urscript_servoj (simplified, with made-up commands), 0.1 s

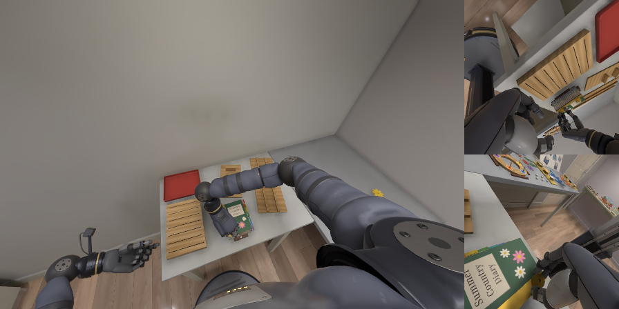R joints 57 16 -99 84 86 -96 -134, 334 -81 73, 0 -1 -100, -89 -45 1, 17, tips 15 30 124, 25 62 126, 7 63 126, -10 40 61, -21 39 55. L joints -13 26 8 94 90 -92 83, 344 202 152, 0 -98 17, 0 17 98, 19, tips 15 -23 124, 15 -71 125, 7 -43 74, -10 -40 66, -21 -39 59. Torso joints 910. Base. Camera 125 -25 770, 64 -21 -74, -31 -95 0
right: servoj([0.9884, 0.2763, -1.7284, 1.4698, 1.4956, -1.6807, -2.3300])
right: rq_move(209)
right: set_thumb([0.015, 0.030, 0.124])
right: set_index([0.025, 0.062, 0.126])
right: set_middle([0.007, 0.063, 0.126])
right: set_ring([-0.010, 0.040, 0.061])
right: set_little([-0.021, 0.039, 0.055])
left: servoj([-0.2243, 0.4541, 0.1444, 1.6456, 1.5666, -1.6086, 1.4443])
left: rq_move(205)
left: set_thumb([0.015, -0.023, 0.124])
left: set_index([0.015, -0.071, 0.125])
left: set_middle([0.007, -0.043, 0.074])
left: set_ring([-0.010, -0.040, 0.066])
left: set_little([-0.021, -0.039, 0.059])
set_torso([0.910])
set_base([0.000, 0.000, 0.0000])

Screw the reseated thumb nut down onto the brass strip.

right: servoj([0.9629, 0.3349, -1.6740, 1.4703, 1.5540, -1.5978, -2.1759])
right: rq_move(250)
right: set_thumb([0.017, 0.048, 0.118])
right: set_index([0.023, 0.051, 0.122])
right: set_middle([0.005, 0.054, 0.122])
right: set_ring([-0.010, 0.040, 0.058])
right: set_little([-0.021, 0.039, 0.053])
left: servoj([-0.2237, 0.4531, 0.1432, 1.6408, 1.5654, -1.6076, 1.4398])
left: set_little([-0.021, -0.039, 0.060])
set_torso([0.911])
set_base([0.000, 0.000, -0.0002])
